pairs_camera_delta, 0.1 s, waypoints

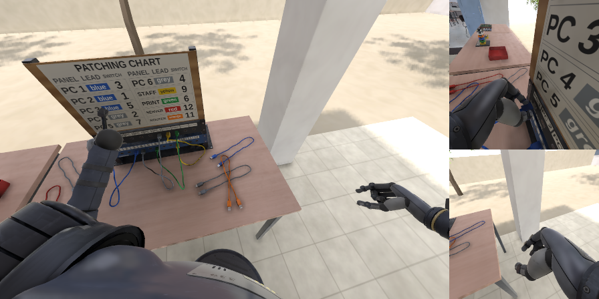R 444 153 485, -58 28 77, 45 -68 58, 17, tips 15 25 124, 15 69 126, 6 43 74, -10 40 66, -22 39 60. L -506 -21 662, -15 3 99, 97 -17 15, 5, tips 15 -32 125, 16 -57 126, 7 -45 62, -10 -43 56, -22 -42 51. Base. Head 18 50. Camera 1461, 0 -65 -76

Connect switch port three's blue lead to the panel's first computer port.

R: position x=+0 y=-1 z=+0 rotation rx=+0.2 ry=-0.1 rz=+0.0 grip=-1 thumb thumb_x=+0 thumb_y=+0 thumb_z=+0 index index_x=+0 index_y=+0 index_z=+0 middle middle_x=+0 middle_y=+0 middle_z=+0 ring ring_x=+0 ring_y=+0 ring_z=+0 little little_x=+0 little_y=+0 little_z=+0 | L: position x=-1 y=-5 z=+4 rotation rx=+0.5 ry=+0.1 rz=+0.1 grip=-5 thumb thumb_x=+2 thumb_y=-17 thumb_z=-5 index index_x=+3 index_y=+18 index_z=-6 middle middle_x=+0 middle_y=+1 middle_z=+0 ring ring_x=+0 ring_y=+0 ring_z=+0 little little_x=+1 little_y=+1 little_z=+1 | base forward=+0 left=+0 turn_left=+0.0
